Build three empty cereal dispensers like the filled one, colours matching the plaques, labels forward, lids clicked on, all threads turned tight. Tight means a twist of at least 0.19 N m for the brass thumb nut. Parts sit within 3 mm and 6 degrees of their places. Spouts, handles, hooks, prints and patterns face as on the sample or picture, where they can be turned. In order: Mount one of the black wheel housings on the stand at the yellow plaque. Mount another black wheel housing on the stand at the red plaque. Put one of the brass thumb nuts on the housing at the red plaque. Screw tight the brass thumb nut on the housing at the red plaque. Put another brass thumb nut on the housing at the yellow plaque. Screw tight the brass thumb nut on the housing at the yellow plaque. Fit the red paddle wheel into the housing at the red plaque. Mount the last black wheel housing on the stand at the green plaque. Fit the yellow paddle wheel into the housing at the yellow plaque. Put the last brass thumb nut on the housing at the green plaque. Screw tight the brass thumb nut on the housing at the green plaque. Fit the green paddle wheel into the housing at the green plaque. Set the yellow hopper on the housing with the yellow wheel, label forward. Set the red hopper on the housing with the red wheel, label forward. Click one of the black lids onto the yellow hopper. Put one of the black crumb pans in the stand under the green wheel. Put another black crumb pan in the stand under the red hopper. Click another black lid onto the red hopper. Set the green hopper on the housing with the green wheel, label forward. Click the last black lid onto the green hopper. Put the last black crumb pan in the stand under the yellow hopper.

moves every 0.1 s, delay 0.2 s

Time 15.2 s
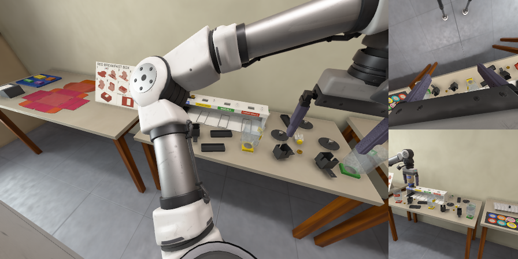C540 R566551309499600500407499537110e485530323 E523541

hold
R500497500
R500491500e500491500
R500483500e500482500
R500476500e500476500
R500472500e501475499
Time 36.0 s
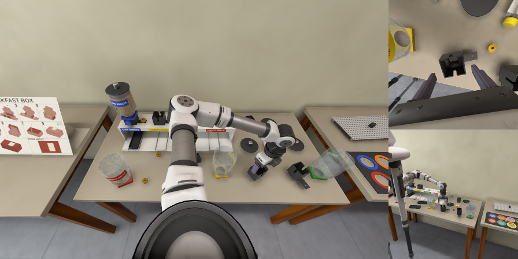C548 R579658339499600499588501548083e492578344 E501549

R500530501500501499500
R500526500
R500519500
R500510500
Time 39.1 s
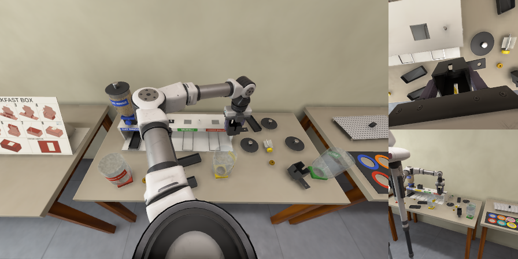C548 R545634384500600499600500506061e469567337 E501549

R472502539
R480509529
R488513518
R494510509
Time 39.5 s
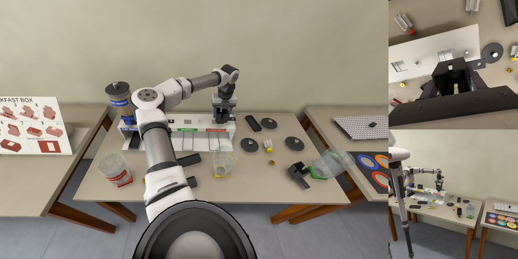C548 R533633399499600499600501501061e469568338 E501549

hold
hold
hold
hold
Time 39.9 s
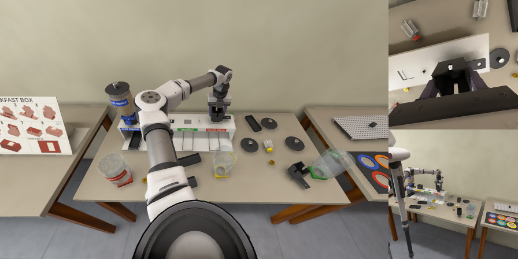C548 R530636404499600500600501501061e470570338 E501549

R501505500499500500500
R501510501
R501515501
R500517501
R500517500
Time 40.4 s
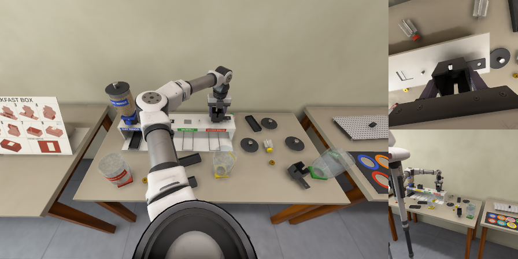C548 R530639405499600499600501501061e471572339 E501549

R500515501
R501514501
hold
hold
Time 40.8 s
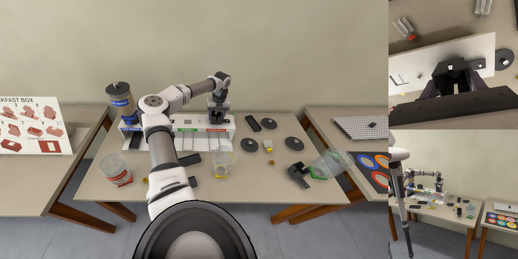C548 R530645404499600498600501501061e471575339 E501549

R502501501
R503501501500500500513
hold
hold
R502501501
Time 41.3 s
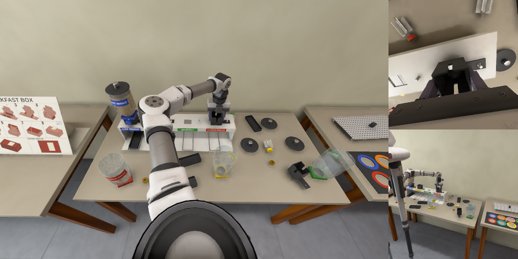C548 R530645405499600498600501501062e472575339 E501549

hold
hold
hold
hold
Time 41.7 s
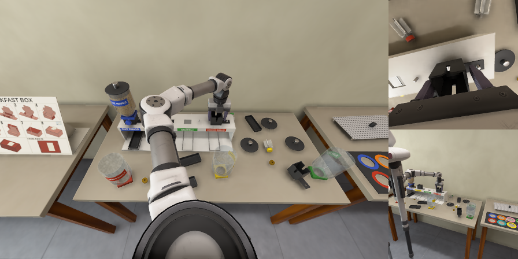C548 R531645405499600498600501501074e472575339 E501549

R499489500
R499477500
R499468500500502500500
R498467498500505500475
R491474491500510500500
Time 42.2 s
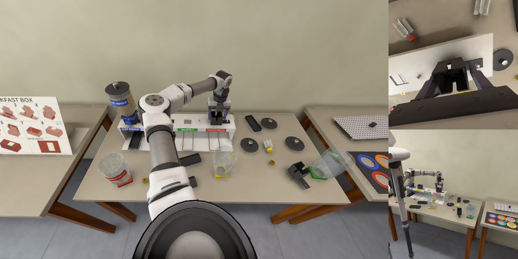C548 R531641405499600498600501501074e472573339 E501549

R482483483500514499500
R470495473500517499500
R463503467500518499500
R459509464500519500500
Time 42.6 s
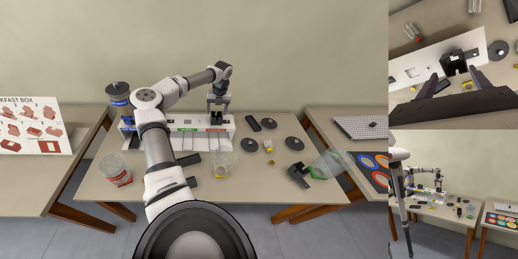C548 R527630401499600499599501488074e466567336 E501549

R459512464499519500500
R459515464499519500500
R459516464499519500500
R458516465500519500500
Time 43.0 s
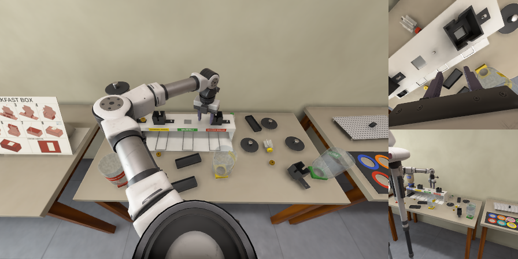C548 R510634385499600499591500459049e443567322 E501549

R458516465500520499500
R458517466500520499500
R458517466500520500500e470511458
R458517467500520500500e472509455
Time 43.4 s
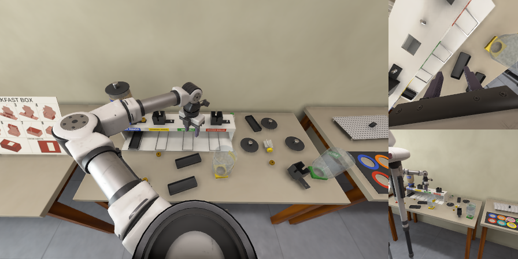C548 R492641371500600500576500435049e428570306 E501549

R458517467500520500500
R457518467500520500500
R457517468500519500500
R457518468500519500500
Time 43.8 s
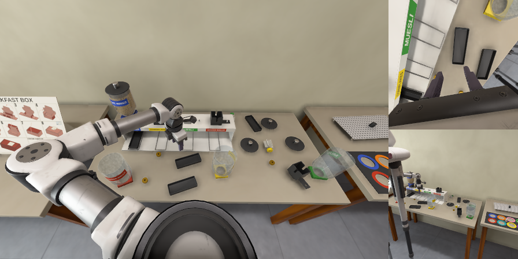C548 R477647358500600500558500419049e420572292 E501549

R457519469500519500500
R457519469500519500500
R458520470500519501500
R460521473500518501500
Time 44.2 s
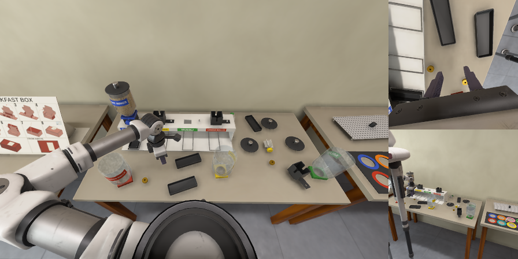C548 R460654345500600500534500406049e413573272 E501549

R464522476500517500500
R473520482500513500500
R483517487500509500500e500508485
R492510494
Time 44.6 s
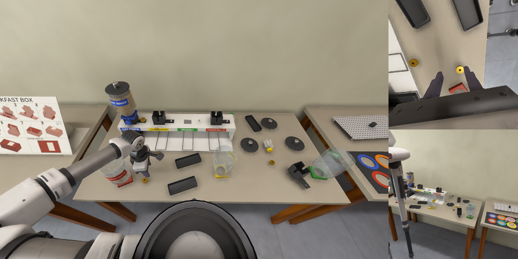C548 R442664332500600500506500400049e412574253 E501549

hold
hold
hold
R499509500
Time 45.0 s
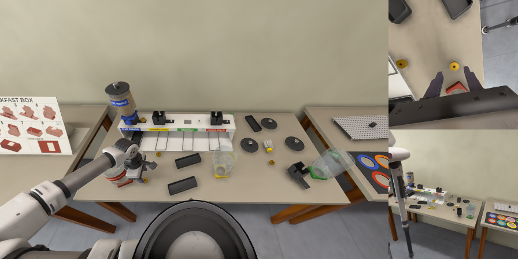C548 R439668330500600500501500400049e412576251 E501549

R497518499500501501500
R498525499
R499526499
R500523499
R500517500
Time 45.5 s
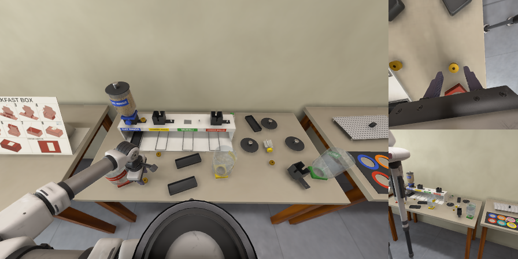C548 R438674329499600500500500400049e412579252 E501549

R500509500
hold
hold
R500500500500500500467
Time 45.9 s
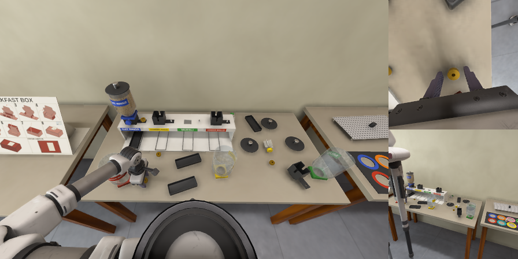C548 R438681329499600500500500400049e412583253 E501549

hold
hold
hold
hold
hold
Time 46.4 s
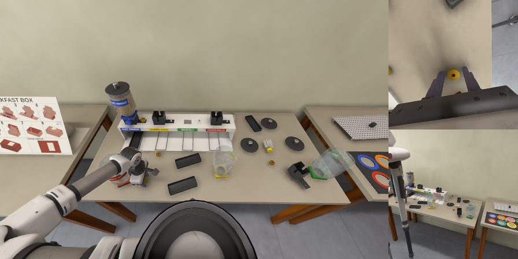C548 R438681329499600500500500400029e412583253 E501549

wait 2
R500495500
R500489500
R500480500
R499473500e499485493
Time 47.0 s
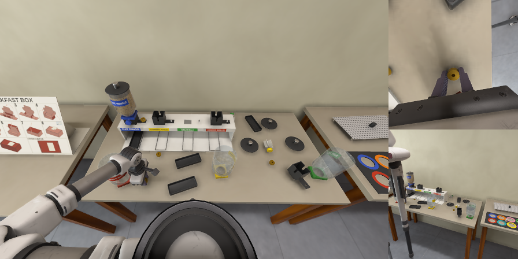C548 R438680329499600500500500400026e412582253 E501549

R499467500e499484493
R500465500
R500466500
R500471500
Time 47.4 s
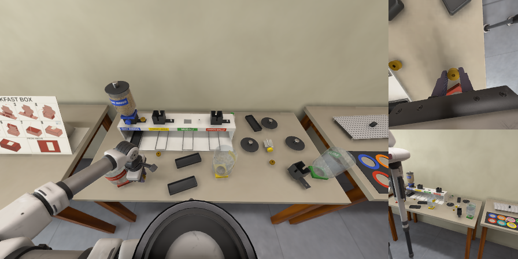C548 R438668329499600500500500400026e412575250 E501549

R500477500
R500484500499496500500
R499492500500476500500
R499497501500455500500
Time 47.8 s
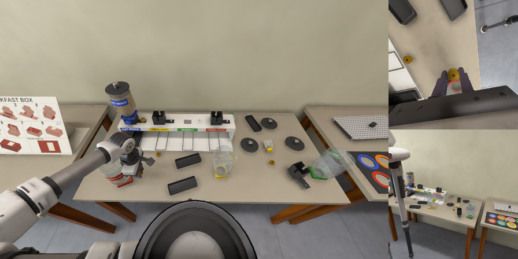C548 R438657329499600500501500400026e412569249 E501549

R500500500500444500500
R500500500500442500500e500509499
R500500500501441500500
R500500500501441500500
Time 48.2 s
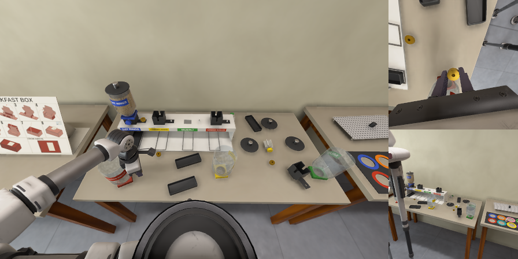C548 R438656329499600499550500413026e412569249 E501549

R500500500500441500500
R502499501500444500500
R509495506500460500500
R518489512500477500500
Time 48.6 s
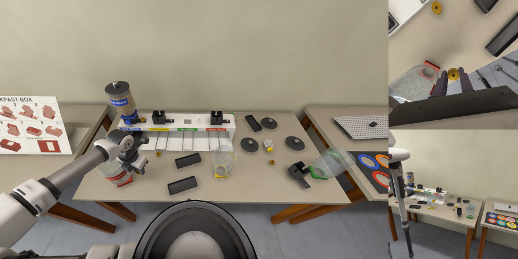C548 R438656329499600500598501478026e412572248 E501549

R528484519500484500500e499499525
R536482522500483500500e501499535
R542480525500481500500
R545480527500480499500
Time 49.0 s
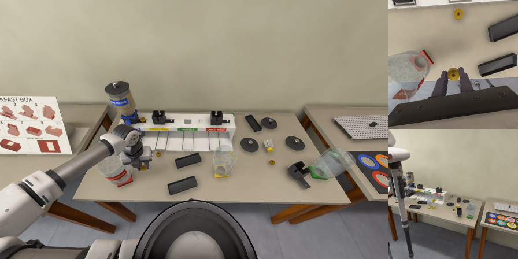C548 R446651335499600500597501524026e412572257 E501549

R546480528500480499500
R547482527500480500500
R548483527500480500500
R548484527500480500500
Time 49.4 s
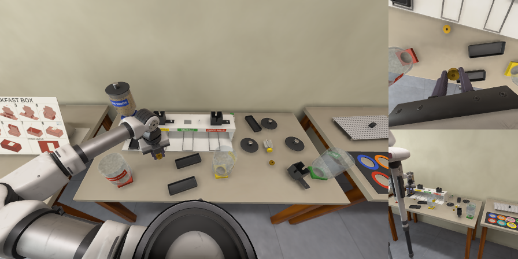C548 R465644347499600500587501550026e415571277 E501549

R548485527500480500500
R549486527500480500500
R549487527500480500500
R549488527500480500500
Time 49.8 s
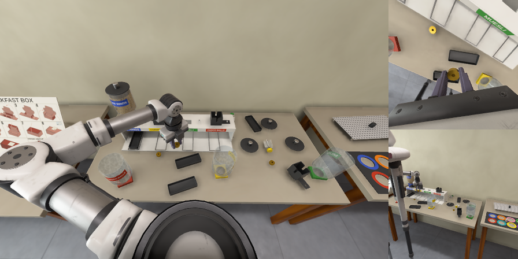C548 R484637358499600499569501572026e423568298 E501549

R549489527500480500500
R549490528500479500500
R549491528501479500500
R549493529501480500500e541501536
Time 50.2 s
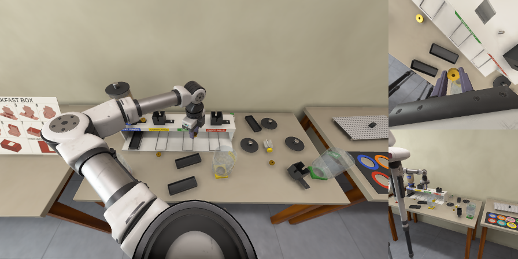C548 R505632369499600499546501589026e437565316 E501549

R549494529500480500500
R549496530500480499500
R548497531501480500500
R547500532501480500500
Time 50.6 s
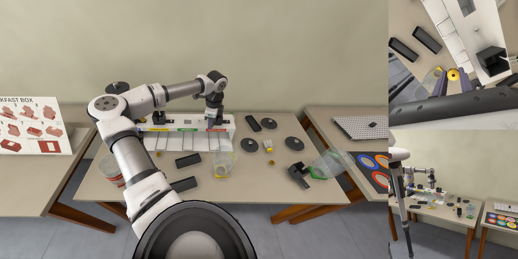C548 R525629381499600499519501598026e455565330 E501549

R543504535501480500500
R537510536500481500500
R523516532500481500500
R509521526501481500500
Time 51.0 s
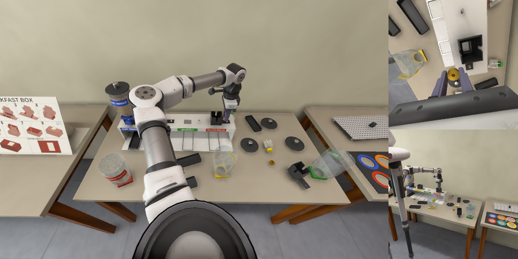C548 R543629395500600499490501600026e476567340 E501549

R499523517501480500500
R497522508501482500500
R497514502501489500500
R498505500500496500500
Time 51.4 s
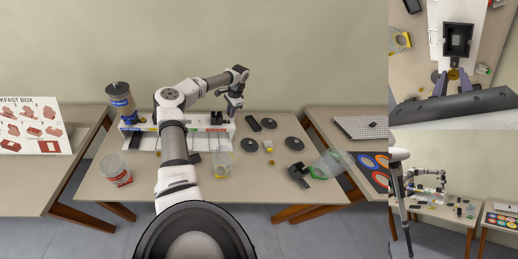C548 R547637405500600499464501593026e483572342 E501549

hold
hold
R498505498501498500500
R497510497501497500500
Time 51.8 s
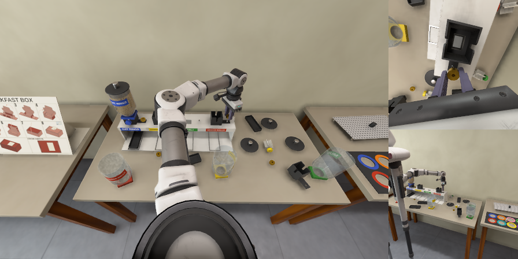C548 R547640405500600499458500591026e483572342 E501549

R498511498501498500500
R501508500
R502506500
R502505500
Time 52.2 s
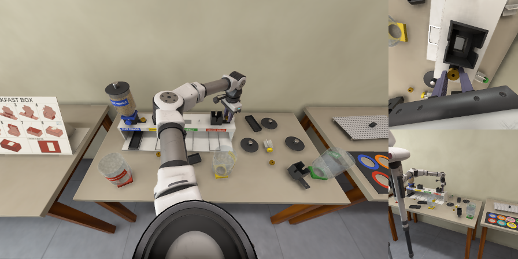C548 R546643404500600501455499589026e482574342 E501549

R502507500
R501508500
R501506500
hold
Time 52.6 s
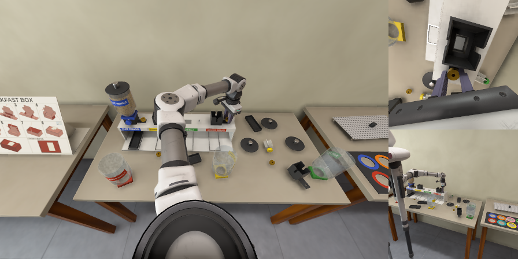C548 R546645404499600501455499589026e482575342 E501549

hold
R501506500500523499500
R501506500500546500500
R502506500500559500500
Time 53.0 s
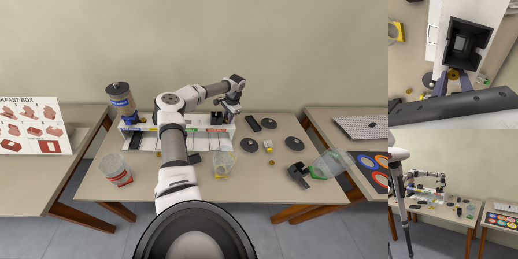C548 R546646404500600501457499590026e482575342 E501549

R502506500500560500500
R502506499500560500500
R502506499501560500500
R501506499501561500500
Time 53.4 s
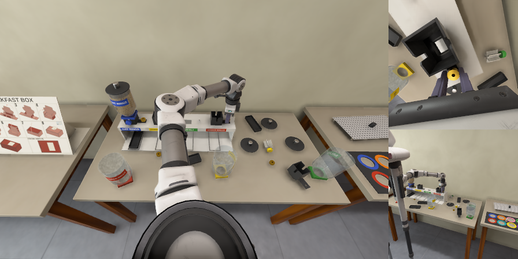C548 R546646405500600501544500590026e482576342 E501549

R501506499500561500500
R501506498500560500500
R501506498500560500500
R501506498500561500500
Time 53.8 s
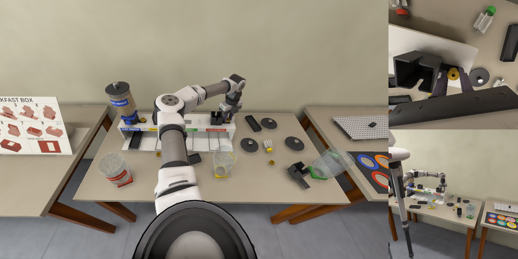C548 R546646405500600501596500527026e482576342 E501549

R501506498500561500500
R500506498500560501500
R500506498500560501500
R500505498500560501500
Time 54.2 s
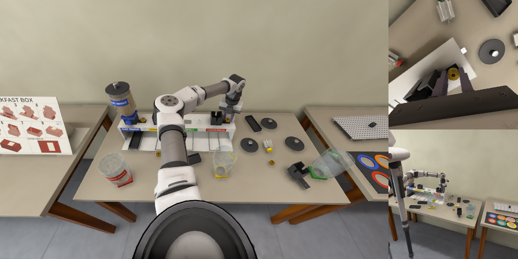C548 R547646405501600501585500447026e482577342 E501549

R500505498500561501500
R500505499500561501500
R499505499501560501500
R499505499501560501500
